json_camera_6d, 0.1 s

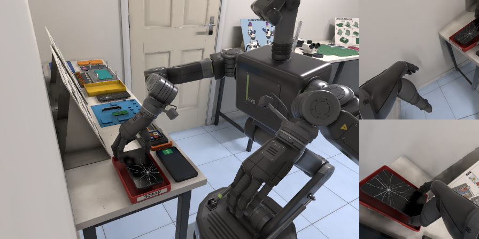R -145 110 803, -5 87 48, -88 19 -44, 73, tips 15 3 125, 24 91 125, 6 91 125, -10 43 56, -22 42 51. L 157 163 553, -5 87 49, 85 -21 47, 96, tips 15 12 123, 21 -106 124, 4 -106 125, -13 -107 122, -28 -104 102. Base. Camera 1341, 6 -87 -49
{"right": {"position": [-0.145, 0.110, 0.803], "rotation": [0.474, 0.446, -0.759, -0.879, 0.188, -0.439], "gripper": 0.073, "thumb": [0.015, 0.003, 0.125], "index": [0.024, 0.091, 0.125], "middle": [0.006, 0.091, 0.125], "ring": [-0.010, 0.043, 0.056], "little": [-0.022, 0.042, 0.051]}, "left": {"position": [0.157, 0.163, 0.553], "rotation": [-0.516, -0.445, 0.732, 0.855, -0.213, 0.473], "gripper": 0.096, "thumb": [0.015, 0.012, 0.123], "index": [0.021, -0.106, 0.124], "middle": [0.004, -0.106, 0.125], "ring": [-0.013, -0.107, 0.122], "little": [-0.028, -0.104, 0.102]}, "base": [0.000, 0.000, 0.000]}

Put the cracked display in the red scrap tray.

{"right": {"position": [-0.145, 0.123, 0.809], "rotation": [0.473, 0.473, -0.744, -0.879, 0.188, -0.439], "gripper": 0.059, "thumb": [0.018, 0.047, 0.117], "index": [0.023, 0.068, 0.124], "middle": [0.006, 0.069, 0.121], "ring": [-0.010, 0.043, 0.056], "little": [-0.022, 0.042, 0.051]}, "left": {"position": [0.157, 0.162, 0.553], "rotation": [-0.516, -0.444, 0.732, 0.855, -0.213, 0.474], "gripper": 0.096, "thumb": [0.015, 0.012, 0.123], "index": [0.021, -0.106, 0.124], "middle": [0.004, -0.106, 0.125], "ring": [-0.013, -0.107, 0.122], "little": [-0.028, -0.104, 0.102]}, "base": [0.000, 0.000, 0.000]}
